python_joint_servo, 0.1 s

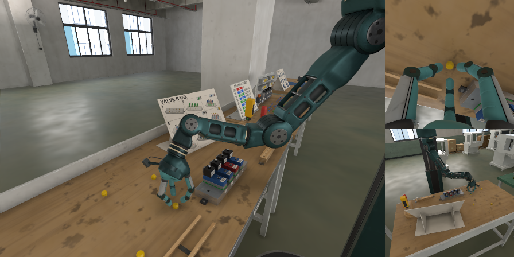R joints -46 29 73 29 -74 133, 397 401 43, 0 0 -100, 3 -100 0, 34, tips 0 -25 153, 22 13 153, -22 13 153. Torso joints 750. Base. Camera 12 731 493, 63 -68 -38, -73 -68 1
arm.servo_j([-0.801, 0.503, 1.281, 0.504, -1.290, 2.324])
arm.gripper.move(0.034)
arm.move_thumb(0.000, -0.025, 0.153)
arm.move_index(0.022, 0.013, 0.153)
arm.move_middle(-0.022, 0.013, 0.153)
torso.move(0.750)
base.move(0.000, 0.000, 0.000)

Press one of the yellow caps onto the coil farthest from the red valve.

arm.servo_j([-0.797, 0.501, 1.246, 0.515, -1.265, 2.294])
arm.gripper.move(0.033)
arm.move_middle(-0.022, 0.012, 0.153)
